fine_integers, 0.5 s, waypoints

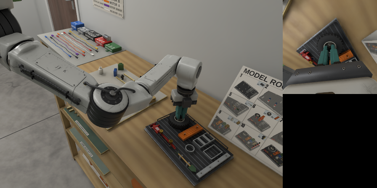R 823 -321 73, 0 0 -100, 83 -56 0, 11. Base. Camera 270 -661 649, 55 58 -60, 74 -67 3
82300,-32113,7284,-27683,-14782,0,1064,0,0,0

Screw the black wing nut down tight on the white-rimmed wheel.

82308,-32116,7255,-30177,-8624,-3,3779,9,-17,-1
